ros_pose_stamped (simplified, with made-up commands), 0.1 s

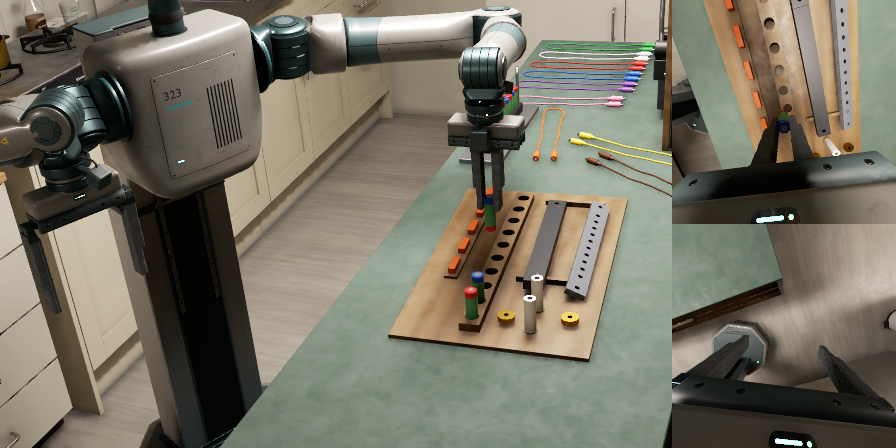R 456 -393 267, 0 0 -100, 0 -100 0, 128. L 543 329 140, 1 0 -100, 89 45 1, 20. Base. Camera 1668 -799 960, -73 50 -47, 61 78 -11
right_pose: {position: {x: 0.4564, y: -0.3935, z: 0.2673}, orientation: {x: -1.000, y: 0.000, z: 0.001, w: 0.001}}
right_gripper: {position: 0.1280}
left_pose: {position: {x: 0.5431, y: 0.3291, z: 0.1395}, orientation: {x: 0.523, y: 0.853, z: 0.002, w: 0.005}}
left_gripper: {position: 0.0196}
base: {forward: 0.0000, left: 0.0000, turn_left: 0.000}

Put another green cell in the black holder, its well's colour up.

right_pose: {position: {x: 0.4562, y: -0.3928, z: 0.2677}, orientation: {x: -1.000, y: 0.000, z: 0.001, w: 0.000}}
left_pose: {position: {x: 0.4926, y: 0.3823, z: 0.1538}, orientation: {x: 0.522, y: 0.853, z: 0.001, w: 0.003}}
left_gripper: {position: 0.0000}
base: {forward: -0.0001, left: 0.0000, turn_left: -0.001}
